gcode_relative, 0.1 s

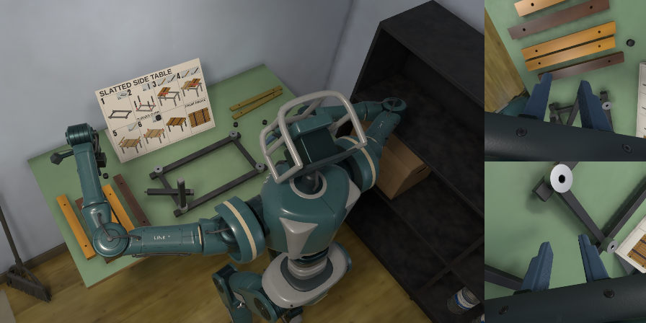R 380 -185 118, 33 38 -87, 41 77 49, 33. L 459 456 274, -1 0 -100, 87 -49 -1, 33. Base. Camera -361 558 1416, 45 -37 -81, -55 -83 7

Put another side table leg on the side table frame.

T1 G91 G1 X3.8 Y-23.5 Z-8.2 A-6.7 B-1.8 C4.6 S33.1
